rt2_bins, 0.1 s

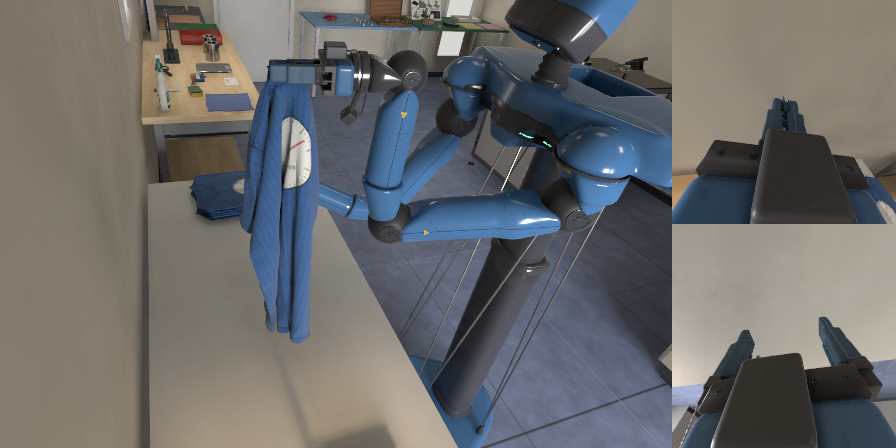R 512 -381 141, 0 0 -100, 0 -100 0, 94. L 643 17 827, 98 -19 -4, -19 -98 0, 11. Base. Camera 806 724 1061, -32 -74 -60, -94 32 10

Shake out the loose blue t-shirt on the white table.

0 128 128 128 128 128 128 0 128 128 158 128 128 128 241 128 128 128
